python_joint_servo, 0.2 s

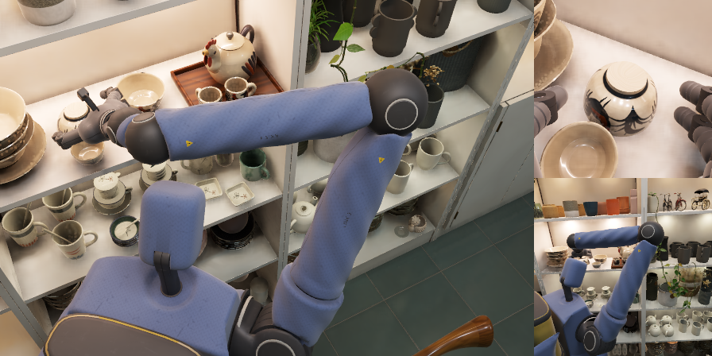R joints 149 14 -70 126 -57 8 -103, 330 309 69, 43 71 -56, 89 -45 11, 117, tips 0 -70 177, 15 69 178, -15 69 178. Torso joints 475. Camera -420 -329 1031, 59 17 -79, 30 -95 2
arm.servo_j([2.602, 0.239, -1.219, 2.191, -0.996, 0.137, -1.792])
arm.gripper.move(0.117)
arm.move_thumb(0.000, -0.070, 0.177)
arm.move_index(0.015, 0.069, 0.178)
arm.move_middle(-0.015, 0.069, 0.178)
torso.move(0.475)

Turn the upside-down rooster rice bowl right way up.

arm.servo_j([2.595, 0.229, -1.227, 2.190, -0.994, 0.124, -1.793])
arm.move_thumb(0.000, -0.071, 0.177)
arm.move_index(0.015, 0.070, 0.178)
arm.move_middle(-0.015, 0.070, 0.178)
